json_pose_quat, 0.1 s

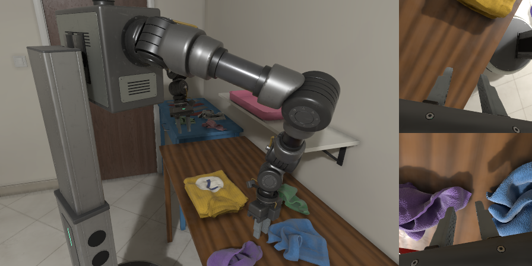R 281 -478 78, -6 1 -100, 100 -7 -6, 31. L 436 104 222, -5 -26 -97, -98 19 0, 40. Base. Camera -319 -829 699, 63 68 -38, 74 -67 1
{"right": {"position": [0.281, -0.478, 0.078], "rotation": [0.023, -0.732, -0.681, 0.019], "gripper": 0.031}, "left": {"position": [0.436, 0.104, 0.222], "rotation": [0.102, 0.631, -0.764, 0.083], "gripper": 0.040}, "base": [0.000, 0.000, 0.000]}

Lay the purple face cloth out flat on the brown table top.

{"right": {"position": [0.283, -0.476, 0.055], "rotation": [0.027, -0.743, -0.669, 0.022]}}
